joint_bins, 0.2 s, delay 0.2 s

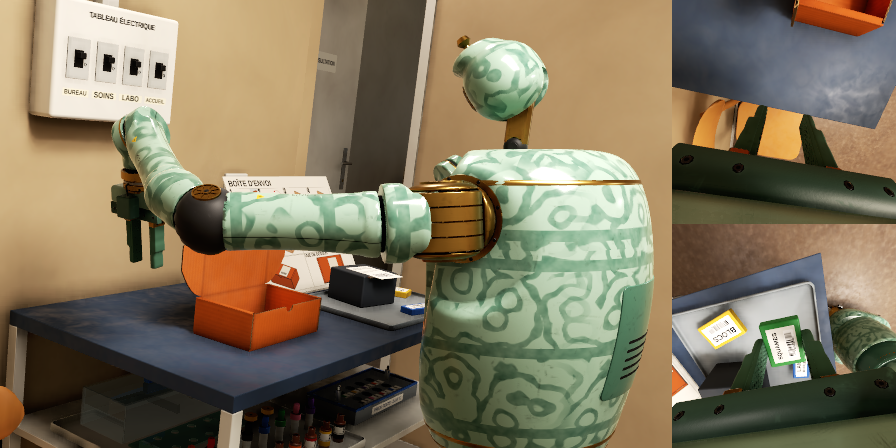R joints 111 85 -101 96 -125 112 -112, 414 -522 1000, 0 -1 -100, -100 5 0, 41. L joints 87 37 -58 71 130 -133 -11, 588 272 1042, 0 -16 -99, -100 1 -1, 40. Torso joints 313. Base. Camera -373 1201 1317, 53 -84 -14, -83 -55 12

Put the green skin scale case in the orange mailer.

136 111 119 147 137 121 135 77 129 128 128 128 129 127 129 93 126 128 128 128
